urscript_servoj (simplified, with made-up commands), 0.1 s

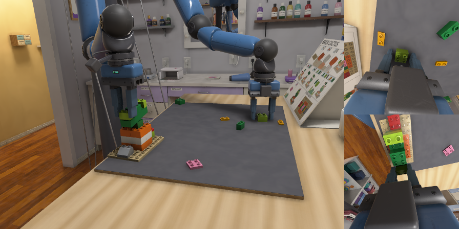R joints 30 -7 117 -1 -111 -133, 327 -365 129, -1 0 -100, 98 22 -1, 30. L joints -17 27 53 0 -81 -45, 550 67 28, 0 0 -100, -88 -47 0, 49. Torso joints 832. Base. Camera 815 -835 321, -56 77 -29, 82 57 -5
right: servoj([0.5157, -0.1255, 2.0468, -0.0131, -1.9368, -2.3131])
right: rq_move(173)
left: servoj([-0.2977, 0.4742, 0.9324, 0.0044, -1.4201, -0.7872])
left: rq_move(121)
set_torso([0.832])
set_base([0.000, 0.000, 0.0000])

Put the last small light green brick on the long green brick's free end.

right: servoj([0.5156, -0.1262, 2.0528, -0.0126, -1.9419, -2.3128])
right: rq_move(255)
set_base([0.000, 0.000, 0.0004])
